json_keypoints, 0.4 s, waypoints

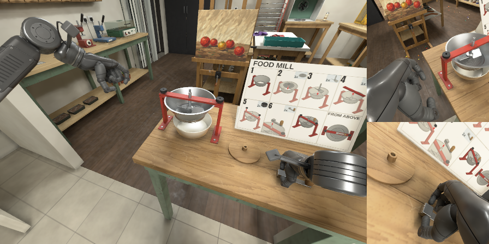R 451 -264 825, -1 0 -100, 96 -28 -1, 14, tips 17 26 106, 17 67 108, 7 44 74, -10 40 66, -21 39 59. L 584 305 1044, -12 -40 -91, -96 29 0, 25, tips 17 -19 106, 17 -74 107, 6 -43 74, -10 -40 66, -22 -40 59. Base. Camera 163 14 1275, 75 13 -65, 15 -99 -2
{"right": {"points": [451.3, -264.2, 945.5, 434.1, -259.6, 825.6, 467.1, -269.2, 825.4], "thumb": [17.3, 26.2, 106.1], "index": [17.2, 67.3, 107.6], "middle": [6.6, 43.8, 73.6], "ring": [-9.9, 40.2, 65.7], "little": [-21.1, 39.1, 59.3]}, "left": {"points": [598.8, 353.1, 1153.1, 562.6, 311.5, 1044.2, 605.3, 298.5, 1044.2], "thumb": [16.6, -19.1, 106.3], "index": [16.6, -74.4, 107.5], "middle": [6.4, -43.2, 73.8], "ring": [-10.2, -40.3, 66.1], "little": [-21.7, -39.6, 59.5]}, "base": [0.0, 0.0, 0.000]}

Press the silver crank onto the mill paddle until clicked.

{"right": {"points": [450.9, -263.8, 942.1, 436.9, -259.9, 822.2, 463.8, -267.8, 822.1], "thumb": [17.4, 29.5, 106.1], "index": [17.6, 59.4, 107.7], "middle": [6.6, 43.9, 73.2], "ring": [-9.9, 40.2, 65.9], "little": [-21.6, 39.1, 58.6]}, "left": {"points": [598.7, 353.0, 1153.4, 562.6, 311.3, 1044.5, 605.1, 298.3, 1044.5], "thumb": [16.5, -19.1, 106.3], "index": [16.6, -74.1, 107.4], "middle": [6.4, -43.2, 73.9], "ring": [-10.2, -40.3, 65.6], "little": [-21.8, -39.7, 59.0]}, "base": [0.1, -0.1, 0.000]}
